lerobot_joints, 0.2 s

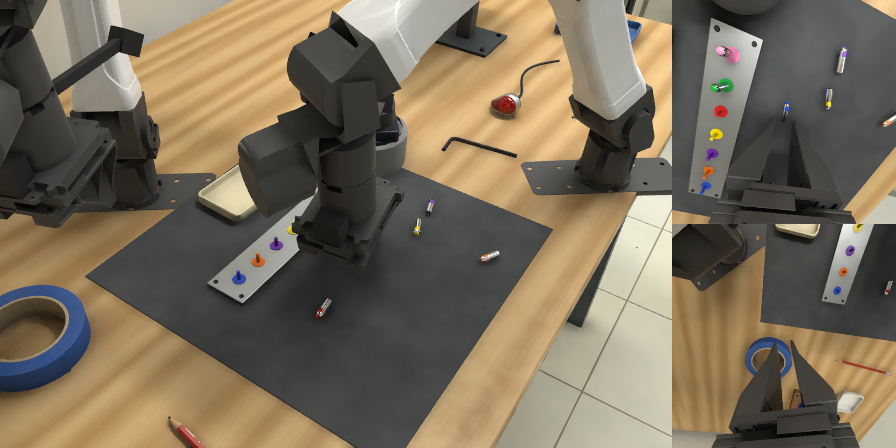R joints -1 -10 113 82 87 17, 225 -283 129, -7 5 -100, 31 95 3, 18. L joints 65 32 89 67 84 34, 164 -17 16, -15 8 -98, 50 87 -1, 22. Camera 728 -98 530, -74 6 -67, 7 100 1
{"right_j1.pos": -1.5, "right_j2.pos": -10.3, "right_j3.pos": 112.7, "right_j4.pos": 81.9, "right_j5.pos": 87.2, "right_j6.pos": 16.6, "right_grip.pos": 24, "left_j1.pos": 64.5, "left_j2.pos": 32.2, "left_j3.pos": 89.3, "left_j4.pos": 66.5, "left_j5.pos": 84.0, "left_j6.pos": 34.3, "left_grip.pos": 30}

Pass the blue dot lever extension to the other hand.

{"right_j1.pos": -1.5, "right_j2.pos": -10.3, "right_j3.pos": 112.7, "right_j4.pos": 81.9, "right_j5.pos": 87.2, "right_j6.pos": 16.6, "right_grip.pos": 24, "left_j1.pos": 64.7, "left_j2.pos": 32.5, "left_j3.pos": 89.6, "left_j4.pos": 66.1, "left_j5.pos": 84.0, "left_j6.pos": 34.3, "left_grip.pos": 31}
